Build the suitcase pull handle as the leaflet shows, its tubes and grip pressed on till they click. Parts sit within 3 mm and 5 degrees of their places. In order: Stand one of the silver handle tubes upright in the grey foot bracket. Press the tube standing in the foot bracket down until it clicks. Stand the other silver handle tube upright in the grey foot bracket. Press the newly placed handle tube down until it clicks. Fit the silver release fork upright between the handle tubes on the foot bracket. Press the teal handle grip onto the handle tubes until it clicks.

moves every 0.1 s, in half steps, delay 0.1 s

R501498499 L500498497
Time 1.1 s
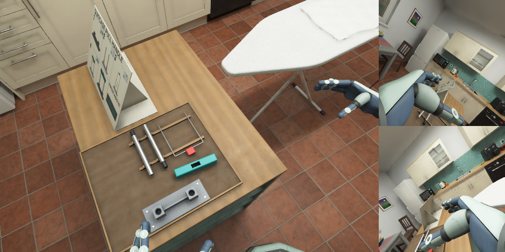C561 R587619335403505478478497597081t513490603i518589604m503590605r489590602e690644280 L491593255528504596596499472081t513510603i518411604m503411605r489410602e484608140

B500499503
B501495511
B502491522
R503500500 L504500501 B502486534
L504500501 B503482544
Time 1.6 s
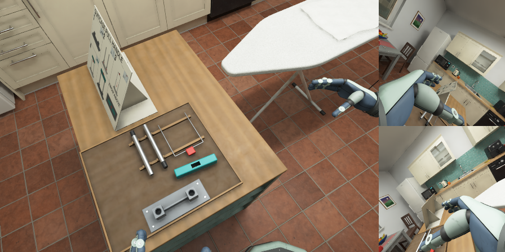C561 R582619336404506474473497596081t513490603i518589604m503590605r489590602e688644285 L490593251523504597597499477081t513510603i518411604m503411605r489410602e487608138

B504478553
B505475560
B506473568
B507471572
B507469576
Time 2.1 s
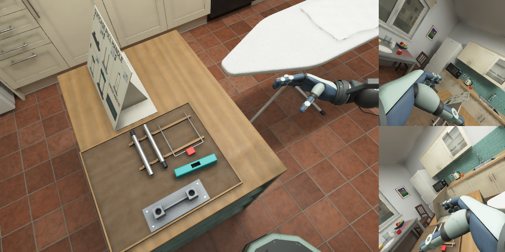C561 R555619339414506450450497586081t513490603i518589604m503590605r489590602e670644318 L488593234498504600600499502081t513510603i518411604m503411605r489410602e515608123

B507469577
B507469579
B507469577
B507470573
B507472570
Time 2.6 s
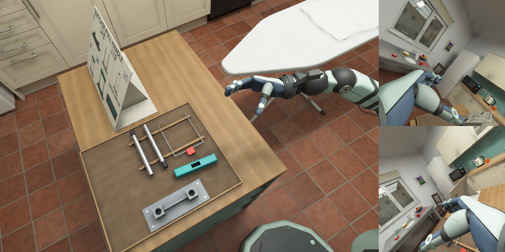C561 R528619335430505429429497570081t513490603i518589604m503590605r489590602e647644342 L490593217472504596596499528081t513510603i518411604m503411605r489410602e542608116

B505475562
B504478554
B504481546
B503486536
B502490525
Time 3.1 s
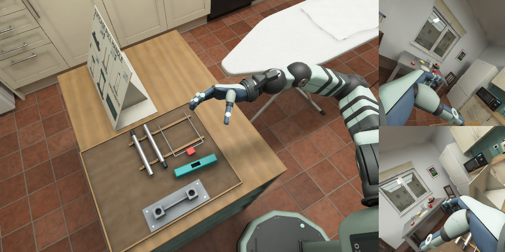C561 R507619327446505416416497554081t513490603i518589604m503590605r489590602e621644360 L495593204452504588588499548081t513510603i518411604m503411605r489410602e569608116

B501494514
hold
hold
hold
hold
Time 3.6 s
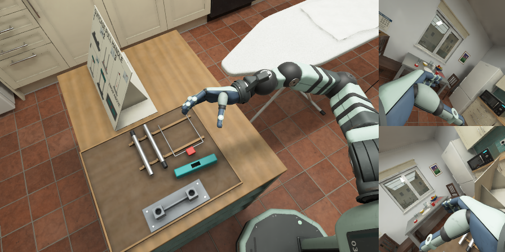C561 R504619325449505414414497551081t513490603i518589604m503590605r489590602e614644363 L496593201449504586586499551081t513510603i518411604m503411605r489410602e574608117

hold
R496506502504498502500t500501500i500499500m500499500r500499500
R490514504510496502500t500504501i500496501m500495500r500495500
R484524506518494504500t500508501i500492501m500492500r500492500
R478532508524492504500t500510501i500490501m500489500r500490500
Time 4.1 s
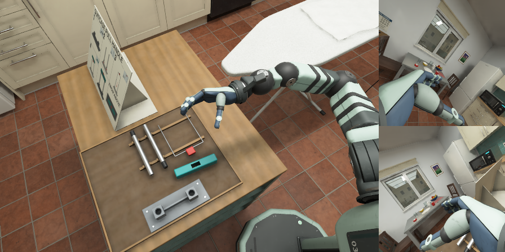C561 R502621326451510414413493549081t513492604i518586605m503587605r490587602e614643363 L496593201449504586586499551081t513510603i518411604m503411605r489410602e574608117

R470538512528490506500t500511500i500489500m500489500r500489500
R466544512532488506500t500511500i500490500m500489500r500489500
R466546512534488506500t500511500i500489500m500489500r500489500
R466546512534488508500t500511500i500489500m500489500r500489500
R466546512532488508500t500512500i500489500m500488500r500489500
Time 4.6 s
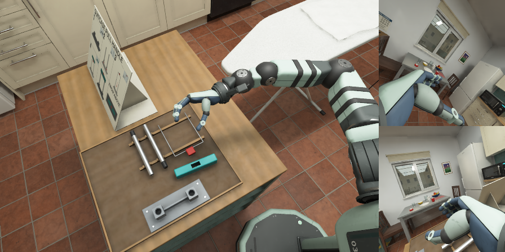C561 R493633329459532415409476535049t513508605i518570606m503570605r490570602e607633366 L496593201449505586586499551081t513510603i518411604m503411605r489410602e574608117

R466546512534488506500t500510499i500496499m500498499r500495500
R466544512534488506500t500498500i500499500m500499500r500499500
R466544510534488508500t500499500i500498500m500498500r500498500
R466546510534488508500t500501500
R466546510532488506500t501514498i500493499m500497500r500497500
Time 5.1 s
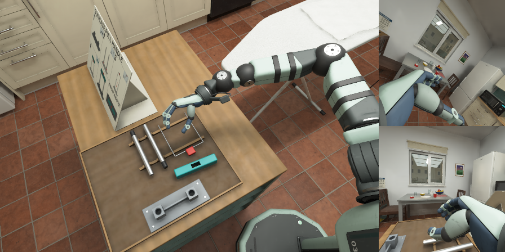C561 R483647333465556425409462514035t513515604i518562605m503563605r490563602e594618366 L496593201449504586586499551081t513510603i518411604m503411605r489410602e574608117

R468546510532488506500t500501500i500499500
R468546510534488508500t500501500i500498500m500499500
R466544510534490508500t499496501i500502500
R466546510534490506500i500501500
R466546508532488506500t500499500
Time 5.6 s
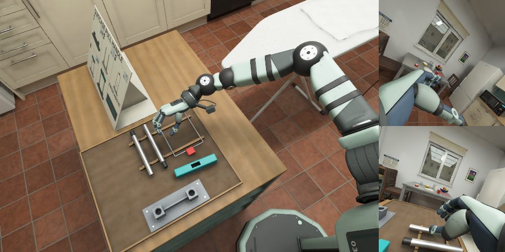C561 R473661337469575442411456491028t513519604i518559605m503560605r490560602e577612361 L496593201449505586586499551081t513510603i518411604m503411605r489410602e574608117

R466546508532488508500
R468546510534488508500
R468546510534488506500
R472540508530490506500
R476534506524492506500
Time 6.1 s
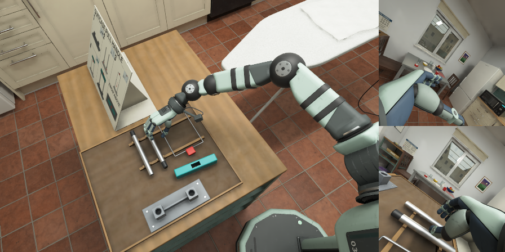C561 R463675340470589466416458465029t513518604i518560605m503560605r490560602e560615353 L496593201449505586586499551081t513510603i518411604m503411605r489410602e575608117

R482524504518494504500
R490516502512496502500
R496506502506498502500
hold
hold
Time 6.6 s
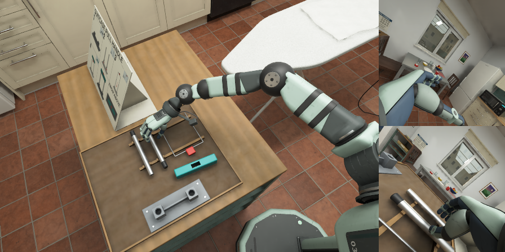C561 R460680341469591473419460458029t513518604i518560605m503560605r490560602e555617350 L496593201449504586586499551081t513510603i518411604m503411605r489410602e575608117

hold
hold
R504496500
hold
hold
R504498498
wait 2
R502510498
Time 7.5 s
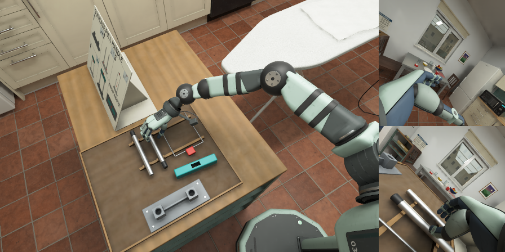C561 R460679341469591473419460458029t513518604i518560605m503560605r490560602e556617350 L496593201449504586586499551081t513510603i518411604m503411605r489410602e575608117

R500524494
R498532492
R498532494
R498528494
R500522496
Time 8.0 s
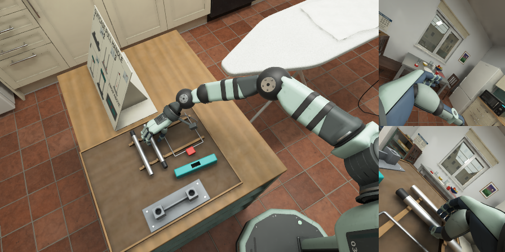C561 R459686340469591473419460458029t513518604i518560605m503560605r490560602e554622349 L496593201449505586586499551081t513510603i518411604m503411605r489410602e575608117

R500510498
hold
hold
R504498498t500501500i500499500m500498500r500498500
Rt500504500i500496500m500495500r500495500
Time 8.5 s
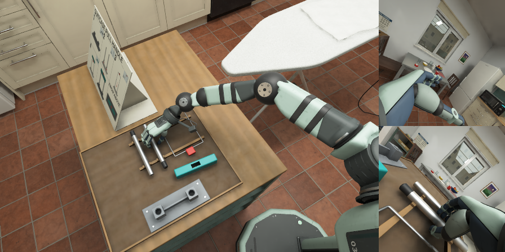C561 R459689340469591473419460458029t513519604i518560605m503560605r490560602e553624348 L496593201449504586586499551081t513510603i518411604m503411605r489410602e575608117

Rr500495500
Rt500504500i500496500m500495500r500495500
Rt500504500i500496500m500495500r500495500
Ri500496500m500495500r500495500
Rt500503500i500496500m500495500r500495500
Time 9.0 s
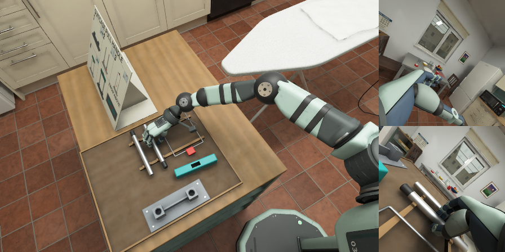C561 R459689340469591473419460458017t513524604i518554605m503553606r490553602e553624348 L496593201449504586586499551081t513510603i518411604m503411605r489410602e575608117

Rt500504500i500495500m500500499r500499500
Rt500499500i500495500m500501499
R504500500502502500500t500501500i500499500m500498500r500498499
Rt500506499i500498499m500496500
R502500500500500500500t501508498i500496498m500496499
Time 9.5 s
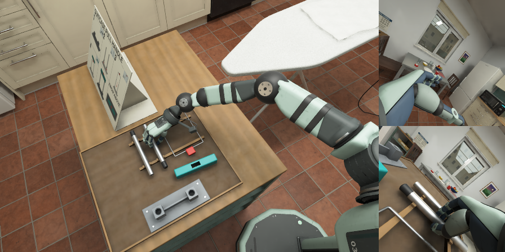C561 R459689340468591474418460458015t513524605i518552606m503552606r489552603e553623348 L496593201449504586586499551081t513510603i518411604m503411605r489410602e575608117

Rt501508498i500495498m500495498
hold
Rt500507498
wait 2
R504482500
R504466500
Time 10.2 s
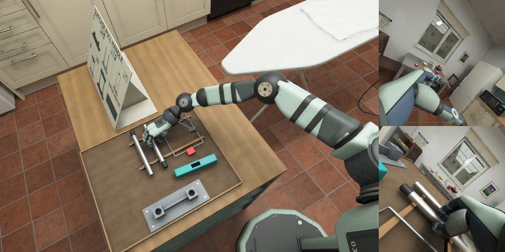C561 R459689340469591474418460458013t513525604i518551605m503551605r489551602e553624348 L496593201449504586586499551081t513510603i518411604m503411605r489410602e575608117

R502452500
R504446494504500502500
R504444480512500506500
R506446466520500510500
R510446452528500514500e520430498
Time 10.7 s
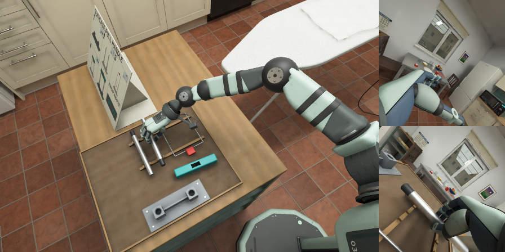C561 R459676338466592480420460456013t513525604i518551605m503551605r489551602e556613350 L496593201449504586586499551081t513510603i518411604m503411605r489410602e575608117

R512448446532500516500e520432492
R514450444534500518500
R512452444534500518500
R512456444534500516500
R512462446534500516500
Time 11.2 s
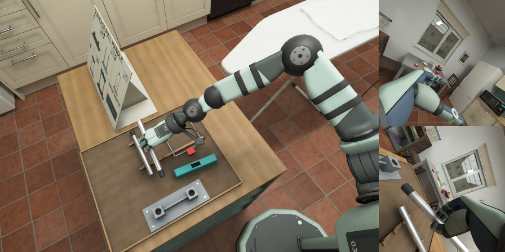C561 R461663323451587507426463444013t513525604i518551605m503551605r489551602e561594347 L496593201449504586586499551081t513510603i518411604m503411605r489410602e575608117

R512466444534500518500
R512470444534500518500
R510474446532500516500
R510478444532500516500
R510482444534500518500
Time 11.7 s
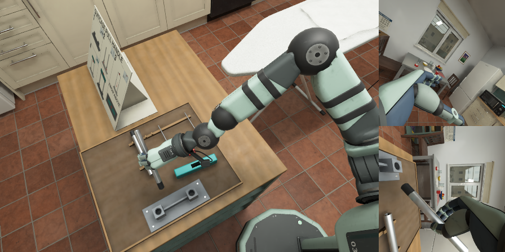C561 R464654309439572533431471434013t513525604i518551605m503551605r489550602e559581336 L496593201449504586586499551081t513510603i518411604m503411605r489410602e574608117

R510486444534500518500e472482444
R510490446534500518500
R510496448534500518500
R510500446534500518500
R510504446534500518500
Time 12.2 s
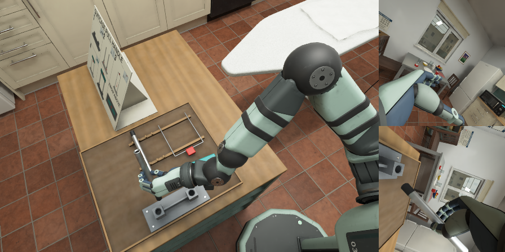C561 R466651293428543554435484426013t513525604i518551605m503551605r489550602e550576316 L496593201449504586586499551081t513510603i518411604m503411605r489410602e574608117

R510508448532500516500
R510510448532500516500e448550454
R508512452530500516500
R508512462528500516500
R508508472520502512500
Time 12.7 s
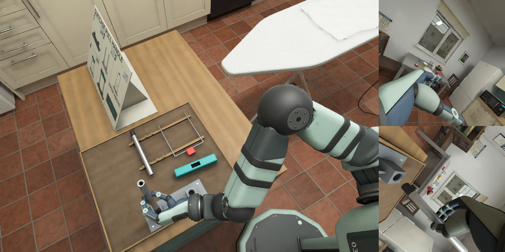C561 R467653280423517562437495423013t513525604i518551605m503551605r489550602e540585305 L496593201449504586586499551081t513510603i518411604m503411605r489410602e575608117

R506504482512502506500
R504502494508500504500
hold
hold
hold
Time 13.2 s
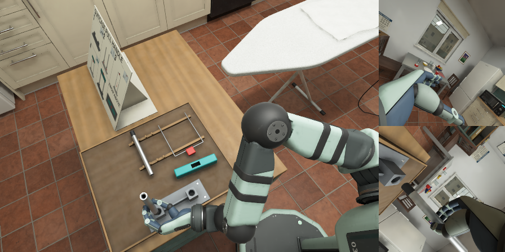C561 R468654277423508563436499423013t513525604i518551605m503551605r489550602e534595303 L496593201449504586586499551081t513510603i518411604m503411605r489410602e575608117

hold
hold
Rt499508498i499497499
R504500504
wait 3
R504504500502500498500
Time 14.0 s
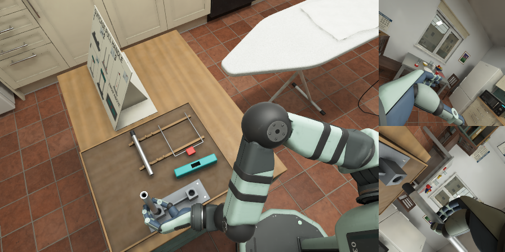C561 R468654277423508563436499423013t513525604i517551605m503551605r489550602e534595303 L496593201449504586586499551081t513510603i518411604m503411605r489410602e575608117

R504512500504500496500
R504516500506500496500
R504520500504500496500
R504522500
R504518500
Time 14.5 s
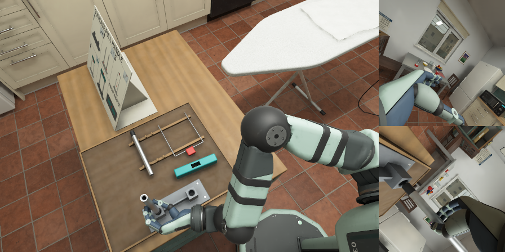C561 R468658277423508564436504423013t513525604i517551605m503551605r489550602e533596301 L496593201449504586586499551081t513510603i518411604m503411605r489410602e575608117

R504510502
R504502502
hold
hold
R504512500
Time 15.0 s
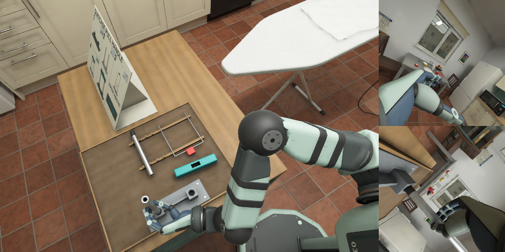C561 R468660277423509564436504423013t513525604i517551605m503551605r489550602e533598301 L496593201449504586586499551081t513510603i518411604m503411605r489410602e575608117

R504524500
R502528502
R502524502t499506499i500497500
R504514500t500502500i500499500m500499500
Rt500499500i500501500m500501500r500501500
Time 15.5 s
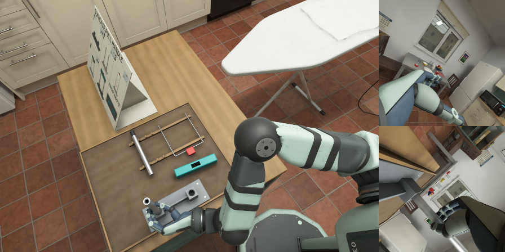C561 R468667277423509564436504423014t513525605i517551605m503551605r489550602e531602299 L496593201449504586586499551081t513510603i518411604m503411605r489410602e575608117

hold
Rt500499500i500501500m500501500r500502500
R504498502i500501500m500501500r500502500
Rt500497500i500503500m500503500r500504500
Rt500496500i500505500m500507500r500507500
Ri500505500m500506500
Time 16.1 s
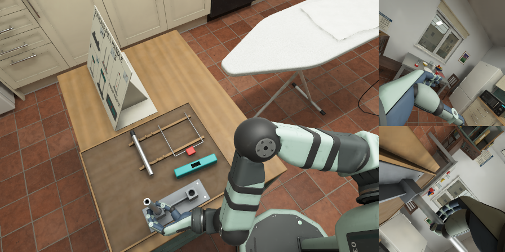C561 R468667277423509564436504423018t513523605i517553605m503553605r489553602e531603300 L496593201449504586586499551081t513510603i518411604m503411605r489410602e575608117

Rt500499500
hold
hold
Ri500501500
R504496502496500496500t500496500i500504500m500504500r500504500
R504490502490500494500t500492500i500508500m500507500r500507500
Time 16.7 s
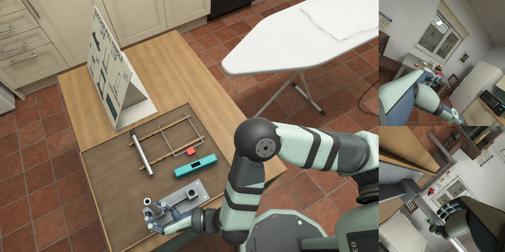C561 R468667277423509564436504423026t513520605i517559605m503559606r489559602e531601299 L496593201449504586586499551081t513510603i518411604m503411605r489410602e575608117

R502484502482502492500t500489500i500510500m500510500r500510500
R502480502476502488500t500488500i500511500m500511500r500511500
R502476502472502486500t500488500i500511500m500512500r500512500
R502474504468502484500t500488500i500511500m500512500r500512500
R502474504466502484500t500488500i500512500m500512500r500511500
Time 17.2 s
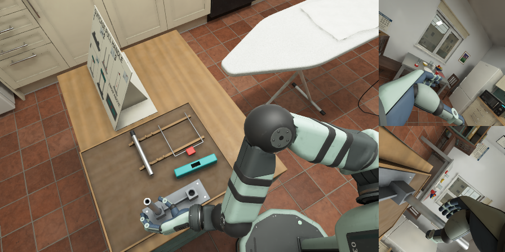C561 R468663277426530561435495424056t512505605i517574606m503574606r489574602e537589303 L496593201449504586586499551081t513510603i518411604m503411605r489410602e575608117

R502474502468500484500t500490500i500510500m500510500r500510500
R500476502468500484500
R500476502466500484500
R500476502466500484500
R498476502466502484500t500499500e522498552
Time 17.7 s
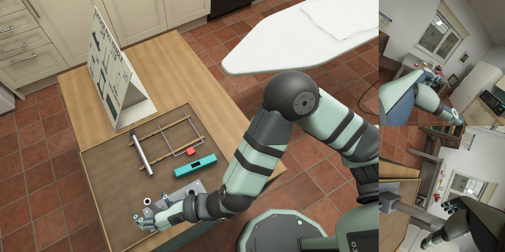C561 R468658277432555549433483427079t512494605i517586605m503585606r489586602e543582312 L496593201449504586586499551081t513510603i518411604m503411605r489410602e575608117

R498482502468502484500
R498484502466500484500
R498486502466500484500
R498490502468502484500
R498494500468502484500
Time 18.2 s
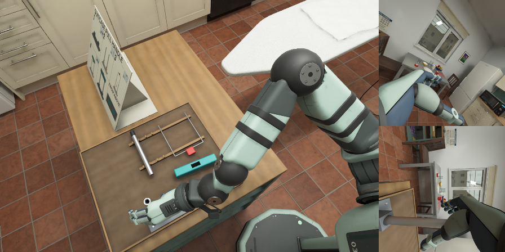C561 R467653276444579526429471436080t512493604i517585605m503586606r489586602e550583326 L496593201449504586586499551081t513510603i518411604m503411605r489410602e575608117

R498498500466500484500
R498500502468500484500
R496500504468502484500
R496502502466502484500
R496504500468500486500
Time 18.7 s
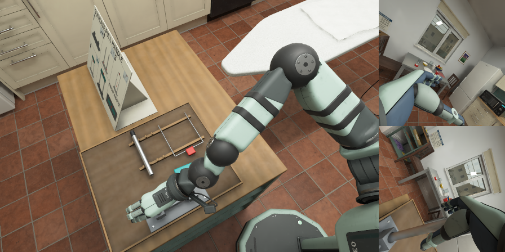C561 R466653275456590503424465446080t512493604i517585605m503586606r489586602e551587332 L496593201449504586586499551081t513510603i518411604m503411605r489410602e575608117

R496504500472500486500
R498506502476502488500
R500516500486500494500
R500524500494500498500
R502528500
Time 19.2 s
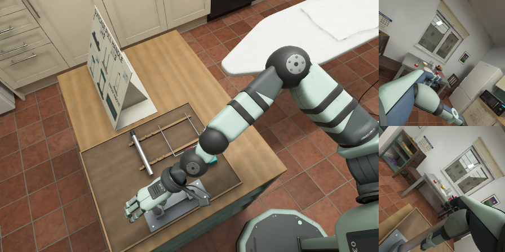C561 R465656274466592481419462455080t512493604i517585605m503586606r489586602e550594337 L496593201449504586586499551081t513510603i518411604m503411605r489410602e575608117

R502524502
R504528502
R504534504e490524502
R502534504e492522504
R504534504e492516500
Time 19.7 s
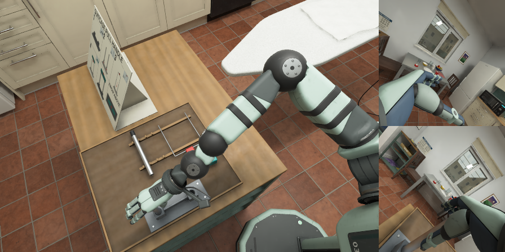C561 R465658274465592480420460456080t512493604i517585605m503586606r489586602e550596338 L497593201449504586586500551081t513510603i518411604m503411605r489410602e574608117

Re494512498
hold
R504534504
R504532504
R504518504
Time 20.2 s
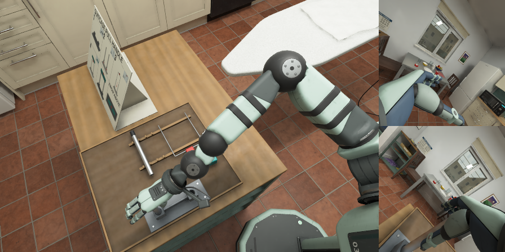C561 R465658274465592481420460456080t512493604i517585605m503586606r489586602e550596338 L497593201449504586586499551081t513510603i518411604m503411605r489410602e574608117

R504500504
R502468504
R504432502
R506402500
R504396506t500501500m500499499r500499500
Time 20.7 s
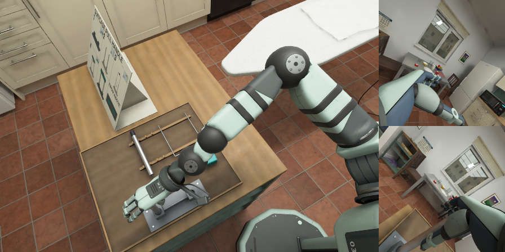C561 R465649275467592481419462455080t512493604i517585605m503586606r489586602e554589337 L496593201449505586586499551081t513510603i518411604m503411605r489410602e574608117

R494414534t500505500i500497500m500496499r500495500
R484446564498502500500t500508500i500493500m500493500r500492500
R478490586t500511500i500491499m500490500r500490500
R476526592i500490499m500489500r500489500e506536534
R478550588500502502500i500490500m500489500r500489500
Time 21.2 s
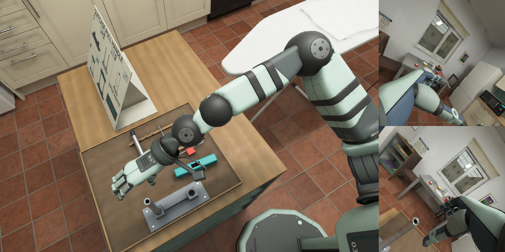C561 R462634286466592480419461456067t512500604i517578606m503579605r489579602e559586340 L496593201449504586586499551081t513510603i518411604m503411605r489410602e574608117

R482562580i500490500m500489500r500489500
R484570576t500501498i500489500m500489500r500489500
R482572572t500504499i500495500m500495500r500495500
R482576570t500508500i500495500m500495500r500495500
R482580568t500510500i500497500
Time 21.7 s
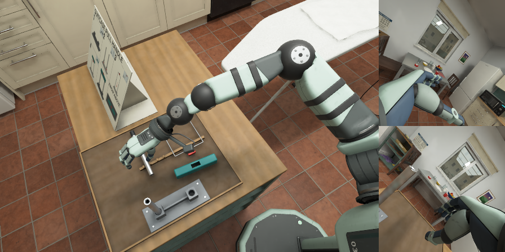C561 R455653311466592481419461457043t513508604i517564605m503563605r489563602e557601347 L496593201449504586586499551081t513510603i518411604m503411605r489410602e575608117

R484582566t500502500i500498500m500499500
R486578560500502502500t500506499i500495499m500497499
R488572554t500501500i500499500m500499500
R488562546i500501500m501500500
R492546534t500504500i500499500m500499500
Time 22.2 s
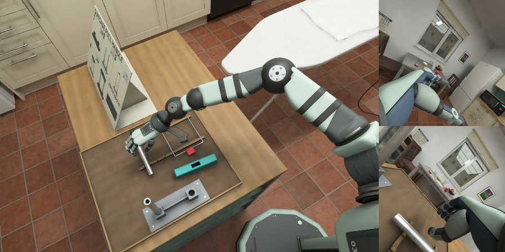C561 R451674327465592481419460458031t513516604i517559605m503560605r489560602e552615347 L496593201449505586586499551081t513510603i518411604m503411605r489410602e575608117

R496528520t500501500i501500500m500501500
R500512510t500501500m500500501
Rt500505500i500498500m500499500
Rt500501500i500501500m501500500
Rm500500499
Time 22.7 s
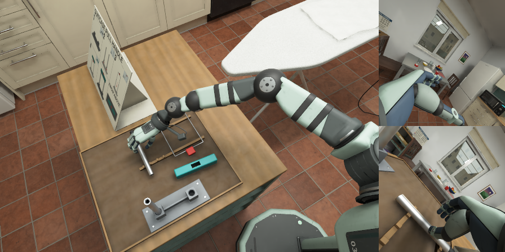C561 R450680332465592481419460458028t513519604i518559605m503560605r489560602e551619346 L496593201449504586586499551081t513510603i518411604m503411605r489410602e575608117

Rm500501500
hold
R502498498
hold
R502496498
hold
R502498498
hold
R502506500
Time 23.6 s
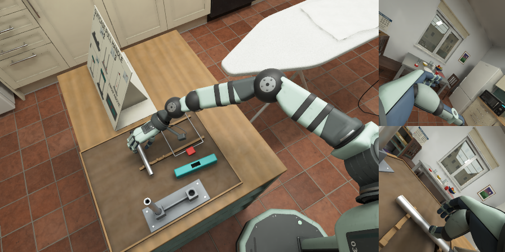C561 R449680331465592481419460458030t513518604i518560605m503560605r489560602e551619346 L496593201449504586586499551081t513510603i518411604m503411605r489410602e575608117

R500516500
R498526498
R498532498
R498528498
R498524498
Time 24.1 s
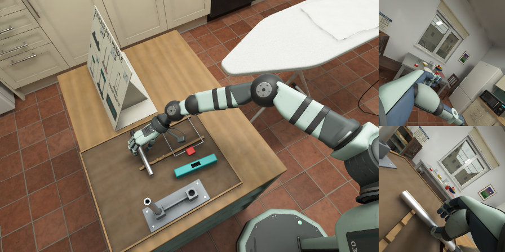C561 R449685331465592481419460458030t513518604i518560605m503560605r489560602e549623345 L496593201449504586586499551081t513510603i518411604m503411605r489410602e575608117

R500516498
R502506498
hold
hold
Rt500503500i500498500m500497500r500496500
Rt500505500i500496500m500495500r500494500
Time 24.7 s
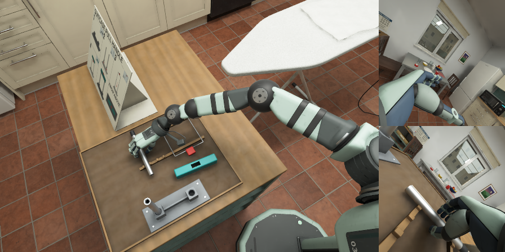C561 R448689331465592481419460458030t513518604i518560605m503560605r489560602e548626343 L496593201449504586586499551081t513510603i518411604m503411605r489410602e575608117

hold
Rt500504500i500496500m500495500r500494500
Rt500504500i500496500m500495500r500494500
Ri500496500m500495500r500494500
Rt500503500i500496500m500495500r500499500
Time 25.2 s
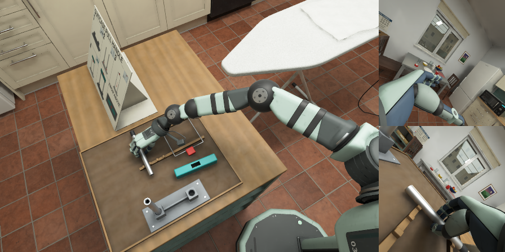C561 R448689331465592481419460458018t513524604i518555605m504554605r489552603e548626343 L496593201449504586586499551081t513510603i518411604m503411605r489410602e575608117

Rt500499500i500496500m500500499
Ri500496500m500500499
Rt500502499i499500500m500498499r500498499
Rt500507499i500498499m500496500
Rt501509498i500497498m500496499
hold
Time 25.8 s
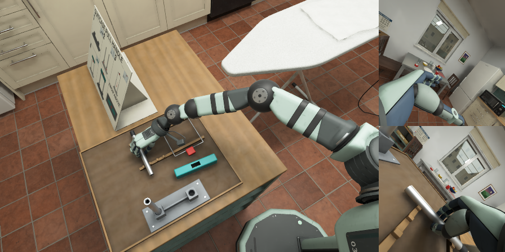C561 R448689331465592481419460458015t513525604i517552605m503552605r489551603e548626343 L496593201449504586586499551081t513510603i518411604m503411605r489410602e575608117

Rr501498499
Rm500496499
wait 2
R502482500
R504468500498500500500
R506458496494500496500
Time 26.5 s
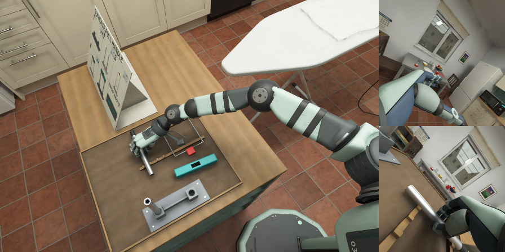C561 R448688331465592481419460458013t513526604i518552605m503551606r490551602e548625343 L496593201449504586586499551081t513510603i518411604m503411605r489410602e575608117

R510456494488498492500
R516456490480496486500
R520456488474496482500t499506498
R520458486472496480500
R522460484470494480500
